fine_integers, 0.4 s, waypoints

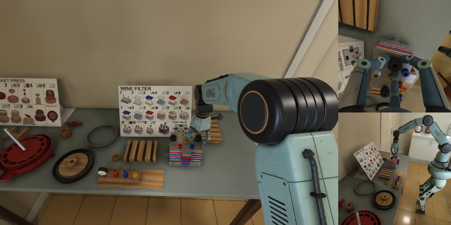R 560 86 993, 0 -1 -100, -97 26 0, 26, tips 0 -21 146, 19 11 147, -17 10 146. Base. Head 1 40. Camera 55 212 1567, 77 2 -64, 3 -100 0
55986,8596,99340,19087,-24907,83,2583,0,-2072,14639,1869,1097,14683,-1744,1049,14639,0,0,0,253,6910

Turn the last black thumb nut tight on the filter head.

56086,8653,99359,6330,-30720,55,1087,0,-1276,14340,671,488,14187,-742,420,14159,-2,23,-1,236,6907
